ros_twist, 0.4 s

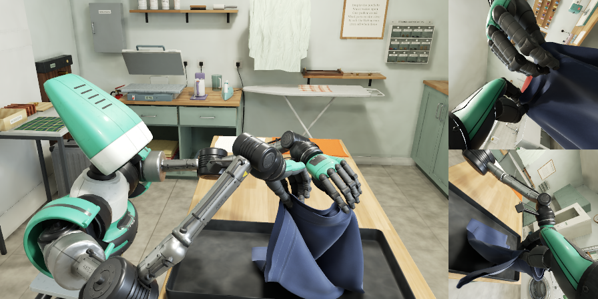R 569 -161 462, 34 8 -94, 27 95 18, 0, tips 15 50 123, 22 62 126, 4 60 126, -13 54 122, -28 56 109. L 693 -158 460, 57 -48 -67, 3 82 -57, 0, tips 17 -45 122, 21 -58 127, 4 -53 126, -13 -47 122, -28 -49 109. Base. Camera 484 -904 879, -8 93 -37, 100 8 0

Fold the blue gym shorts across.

right_twist: {linear: {x: -0.006, y: 0.093, z: 0.013}, angular: {x: -0.01, y: -0.05, z: 0.00}}
right_gripper: {position: 0.000}
right_thumb: {thumb_x: 0.000, thumb_y: 0.000, thumb_z: 0.000}
right_index: {index_x: 0.000, index_y: 0.000, index_z: 0.000}
right_middle: {middle_x: 0.000, middle_y: 0.000, middle_z: 0.000}
right_ring: {ring_x: 0.000, ring_y: 0.000, ring_z: 0.000}
right_little: {little_x: 0.000, little_y: 0.000, little_z: 0.000}
left_twist: {linear: {x: -0.004, y: 0.094, z: 0.013}, angular: {x: 0.15, y: 0.04, z: 0.09}}
left_gripper: {position: 0.000}
left_thumb: {thumb_x: 0.000, thumb_y: 0.000, thumb_z: 0.000}
left_index: {index_x: 0.000, index_y: 0.000, index_z: 0.000}
left_middle: {middle_x: 0.000, middle_y: 0.000, middle_z: 0.000}
left_ring: {ring_x: 0.000, ring_y: 0.000, ring_z: 0.000}
left_little: {little_x: 0.000, little_y: 0.000, little_z: 0.000}
cmd_vel: {linear: {x: 0.000, y: 0.001}, angular: {z: 0.000}}
